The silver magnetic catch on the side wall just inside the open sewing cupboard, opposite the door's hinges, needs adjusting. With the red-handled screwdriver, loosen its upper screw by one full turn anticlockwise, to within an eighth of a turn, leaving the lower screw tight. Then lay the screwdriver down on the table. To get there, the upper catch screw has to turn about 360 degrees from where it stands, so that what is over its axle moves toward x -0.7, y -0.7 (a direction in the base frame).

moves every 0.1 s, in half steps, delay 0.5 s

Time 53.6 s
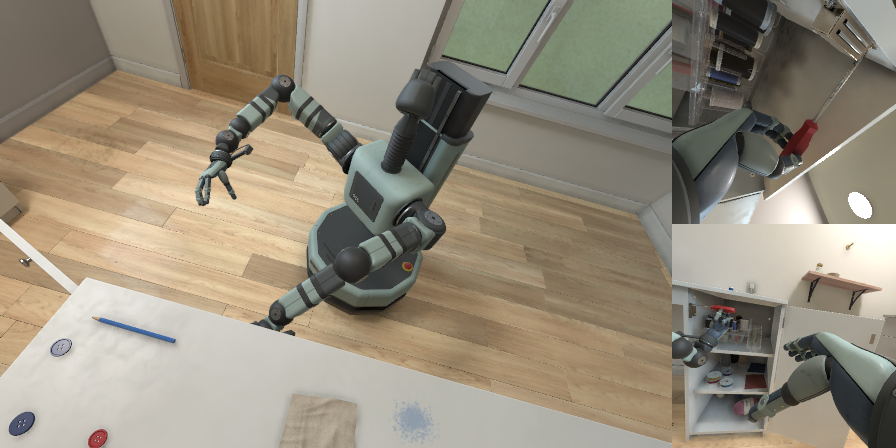C550 R441671404536560428439457433081t513490603i518589604m503590605r489590602e476640514 L466659304479404518544507590017t511477604i520447605m505447605r492468549e535662350

L498498505526498490500
L496498506530498489500
L496496506533496490500
R502498499 L499496503536496488500
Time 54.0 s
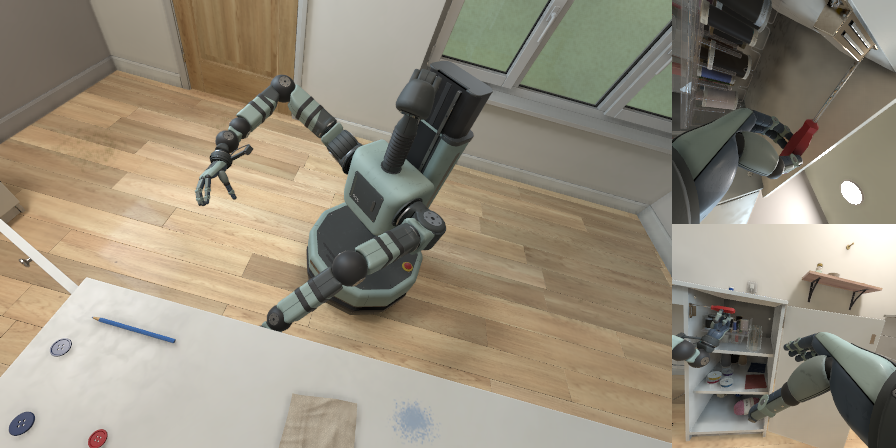C550 R441671404536560428439457433081t513490603i518589604m503590605r489590602e476640514 L466660304479404518544507590017t511477604i520447605m505447605r492468549e535661350

L498496501542494485500
L499494503547494483500e554472455
L499494503552494483500
L501490502554494484500
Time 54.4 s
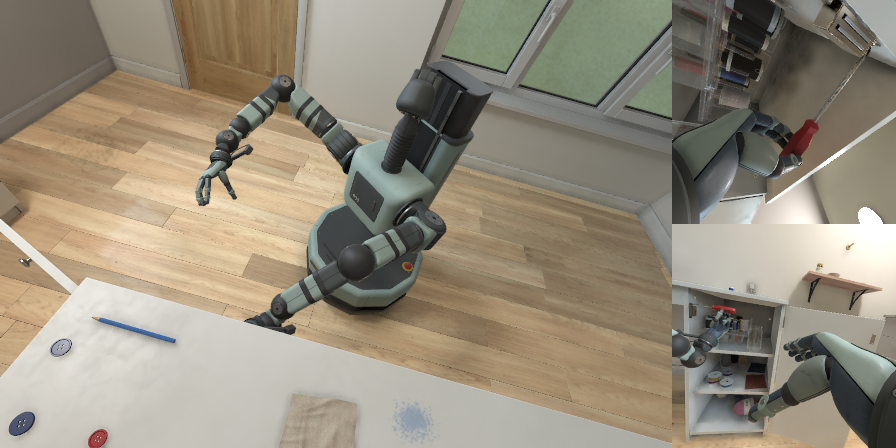C550 R441671404536560428439457433081t513490603i518589604m503590605r489590602e476640514 L465659304472404499542486590017t511476604i520447605m505447605r492468549e539651348

L499488503552494485500e538538454
L500486500552494485500e515542475
L499486503555496486500e493540494
L503484503557498485500e478530506
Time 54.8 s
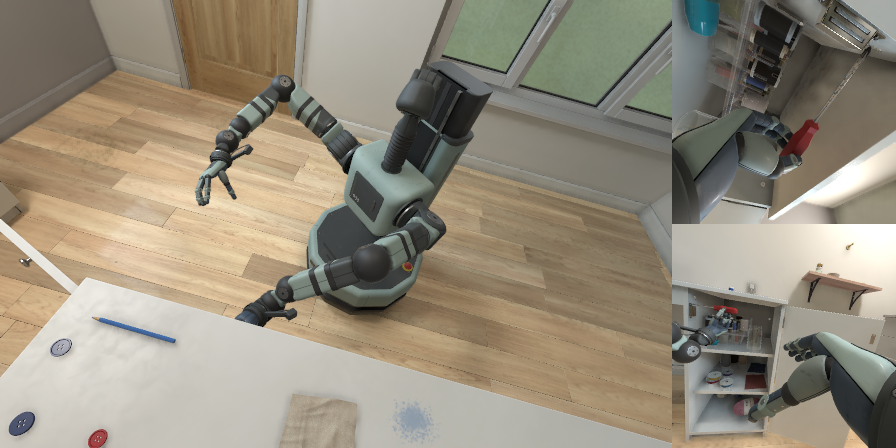C550 R441671404536560428439457433081t513490603i518589604m503590605r489590602e476640514 L464659304462413468535455582017t511476604i520447605m505447605r492468549e549645340

L504484505559498484500e466512522
R503498501 L503484503561498483500e463484535
L502488504561500483500e466458542
L502488504561500483500e470436551
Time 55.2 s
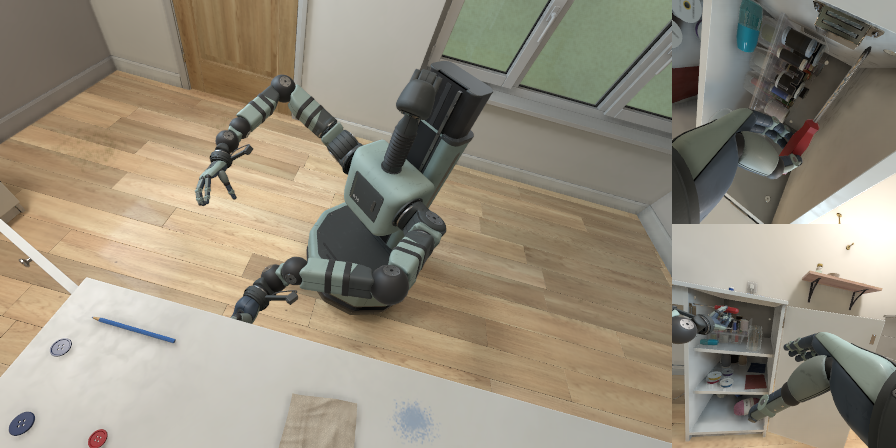C550 R441671404536560428439457433081t513490603i518589604m503590605r489590602e476640514 L463658303455437437525423559017t511476604i520447605m505447605r492468549e554653333

L503490503557500485500e472424559
L506488504551502487500e473424567
L508490503538502491500e477444561
L508492503526504495500e480468549
